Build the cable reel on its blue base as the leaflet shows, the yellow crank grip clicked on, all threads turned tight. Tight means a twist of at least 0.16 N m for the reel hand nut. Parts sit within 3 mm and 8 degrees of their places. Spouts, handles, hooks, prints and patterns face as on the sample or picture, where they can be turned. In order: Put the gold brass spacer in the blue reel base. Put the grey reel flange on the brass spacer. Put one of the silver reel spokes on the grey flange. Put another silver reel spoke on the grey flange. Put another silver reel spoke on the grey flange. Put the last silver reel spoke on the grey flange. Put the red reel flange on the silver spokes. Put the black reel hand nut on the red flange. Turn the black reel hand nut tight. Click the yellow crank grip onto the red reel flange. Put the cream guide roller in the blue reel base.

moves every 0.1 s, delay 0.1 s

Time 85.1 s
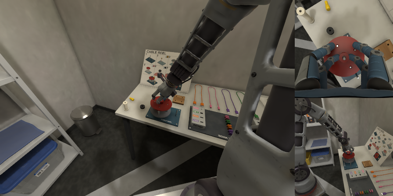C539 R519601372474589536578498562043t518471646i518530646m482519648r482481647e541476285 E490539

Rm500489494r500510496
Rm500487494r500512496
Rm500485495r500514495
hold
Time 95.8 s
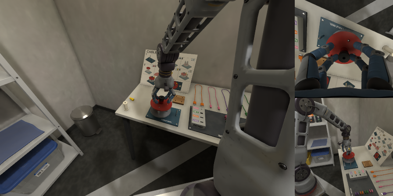C539 R521597365500600501400500508048t518468646i518532646m482521648r482479648e537478290 E490539

R491500505499562500500
R493500507500562500500
R494501508501563500500m500495498r500506498
R496501509500563500500m500493496r500509496
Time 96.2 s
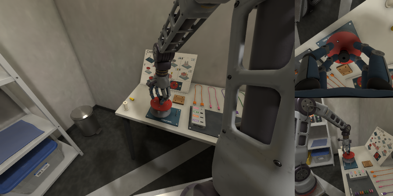C539 R518597367501600500444500583048t518468646i518532646m482521648r482478648e535479292 E490539

R498501510500562501500m500490495r500513495
R500500510500562501500m500487494r500516493
R503499509500562500500m500484495r500520493
R505500509500562500500m500481494r500522492
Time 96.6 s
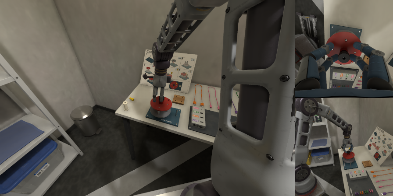C539 R517597370500600500529500596048t518468646i518532646m482521646r482479647e534480295 E490539

R506500508500562500500
R508499506500563500500
R509499504500563499500m500495500r500504500
R510500502500562499500m500492500r500507500
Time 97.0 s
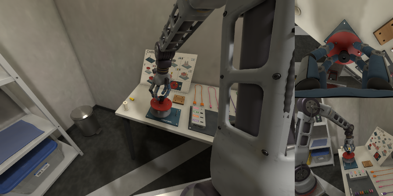C539 R520597373499600500593501537048t518468646i518532646m482521647r482479647e535481297 E490539

R510500500500562500500m500489499r500510499
R510500498500562500500m500486497r500514497
R509500496500562500500m500483495r500518495
R507501494500560500500m500482493r500521492
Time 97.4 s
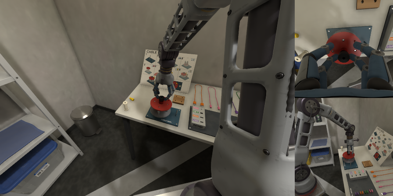C539 R524597373500600500587500451048t518468646i518532646m482521648r482478648e537481297 E490539

R505501494500551500500
R503501495500539499500
R502500497500522499500m500496498r500504498
R501500499500508500500m500493497r500506497
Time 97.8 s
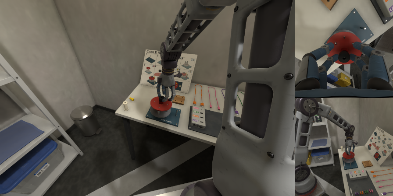C539 R526597371500600500539500408048t518468646i518532646m482521648r482479648e538480295 E490539

Rm500490495r500509495
Rm500486494r500512494
Rm500501497r500500497
R500499500m500509499r500494499
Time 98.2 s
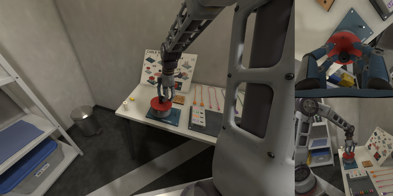C539 R526598371500600500536500407048t518468646i518532646m482521646r482479646e538480295 E490539

Rm500516499r500488500
Rm500517501r500486502
Rm500506502r500495502
Rm500497501r500501501
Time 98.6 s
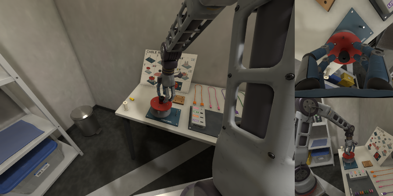C539 R526597371500600500536500407048t518468646i518532646m482537646r482467647e538480295 E490539

Rr500504500
Rm500495500
Rr500502500
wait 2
R499500502500487500500
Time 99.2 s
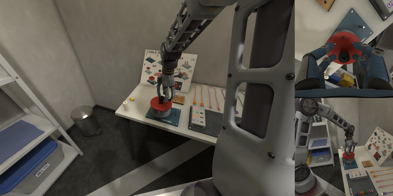C539 R526597371500600500536500407048t518468646i518532646m482531647r482470647e538480295 E490539

R498500504500471500500
R495500506500455500500
R493500506500445500500
R492501505500439500500
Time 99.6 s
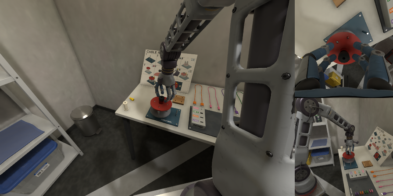C539 R525597372500600500567500426048t518468646i518532646m482531647r482470647e537480296 E490539

R491501503500438500500
R490500501500438500500
R490499499500438500500
R491499497500437500500
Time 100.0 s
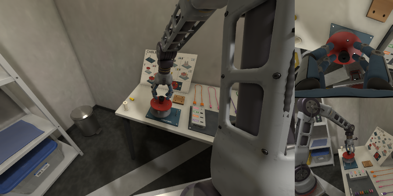C539 R521598374500600500600500505048t518468646i518532646m482531647r482470647e536481298 E490539

R492500495500437500500
R493500493500438501500
R495500492500438501500
R497500491500438500500
